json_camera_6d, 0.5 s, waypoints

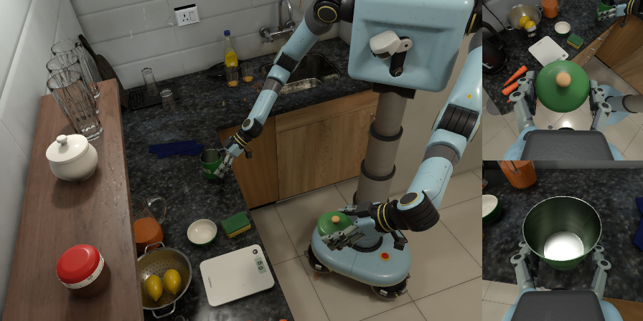R -114 30 1526, -69 70 18, -41 -59 70, 82. L 241 174 964, -59 29 76, 47 -65 60, 86. Camera 1976, -10 -71 -69
{"right": {"position": [-0.114, 0.030, 1.526], "rotation": [-0.592, -0.408, -0.695, -0.413, -0.586, 0.697], "gripper": 0.082}, "left": {"position": [0.241, 0.174, 0.964], "rotation": [-0.662, -0.709, -0.244, 0.468, -0.645, 0.604], "gripper": 0.086}}

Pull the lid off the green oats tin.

{"right": {"position": [-0.124, 0.045, 1.569], "rotation": [-0.605, -0.429, -0.671, -0.344, -0.619, 0.706], "gripper": 0.073}, "left": {"position": [0.241, 0.174, 0.964], "rotation": [-0.661, -0.709, -0.245, 0.468, -0.646, 0.603], "gripper": 0.077}}
